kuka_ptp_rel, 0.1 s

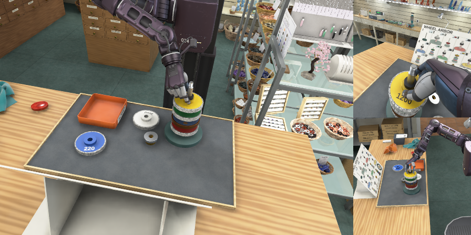R joints 116 31 -116 109 66 -40 105, 533 29 178, -1 51 -86, 100 1 -1, 20, tips 13 17 104, 13 62 105, 5 37 58, -8 34 52, -17 33 47. Torso joints 655. Base. Camera 1192 36 661, -75 -4 -66, -14 99 10

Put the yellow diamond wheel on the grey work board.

PTP_REL {A1 2.33, A2 -0.14, A3 -0.40, A4 -0.50, A5 3.48, A6 0.23, A7 -1.91}
GRIP(5.1)
SET_thumb({thumb_x -0.7, thumb_y -2.1, thumb_z 1.0})
SET_index({index_x -1.1, index_y 1.8, index_z 1.1})
SET_ring({ring_x 0.1, ring_y -0.1, ring_z -1.1})
